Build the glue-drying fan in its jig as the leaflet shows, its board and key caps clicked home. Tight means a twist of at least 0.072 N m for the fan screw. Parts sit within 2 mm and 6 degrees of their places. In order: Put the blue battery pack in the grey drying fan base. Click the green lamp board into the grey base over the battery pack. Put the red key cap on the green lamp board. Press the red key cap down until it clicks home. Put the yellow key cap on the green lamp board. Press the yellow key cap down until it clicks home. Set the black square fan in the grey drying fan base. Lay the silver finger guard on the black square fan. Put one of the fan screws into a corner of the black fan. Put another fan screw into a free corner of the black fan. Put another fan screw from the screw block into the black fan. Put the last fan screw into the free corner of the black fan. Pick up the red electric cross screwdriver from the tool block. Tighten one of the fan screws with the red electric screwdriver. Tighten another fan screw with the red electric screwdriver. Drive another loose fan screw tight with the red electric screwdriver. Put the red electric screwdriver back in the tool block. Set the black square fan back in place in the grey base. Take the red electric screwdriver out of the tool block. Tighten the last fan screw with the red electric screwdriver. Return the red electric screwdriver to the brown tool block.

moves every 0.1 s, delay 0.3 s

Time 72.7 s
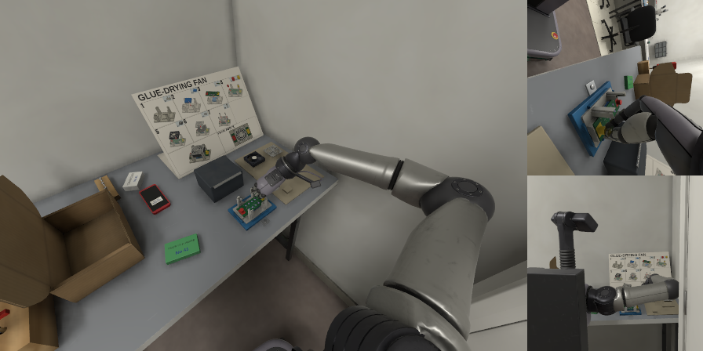C544 R501619350468588534427500432000t508536605i514544606m505537557r492534550e584569304 E473544

R500509500t507511497i503485494m500501498r500501498
hold
Rt507510497i503486494m500500498r500500498
hold
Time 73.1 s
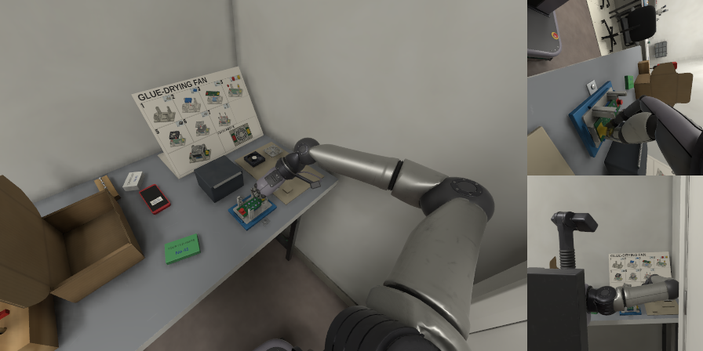C544 R501620349468588534427500432000t506539603i514542605m505537556r492535549e584569304 E473544

Rm500500498r500501499
hold
hold
R502501503
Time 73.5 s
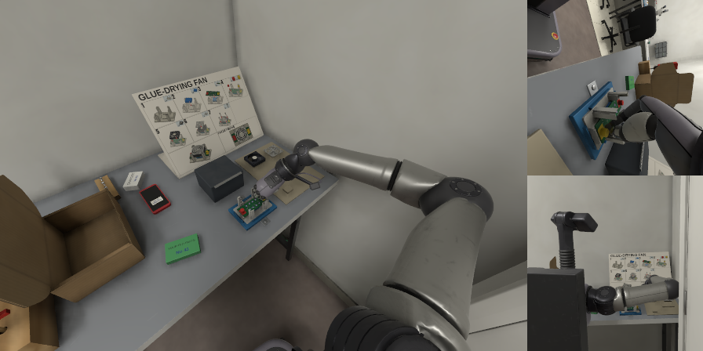C544 R501620349468588534427500432000t507541603i514540605m505538554r492536547e584569304 E473544

R502496503
R502490502
R502485502
R501486500
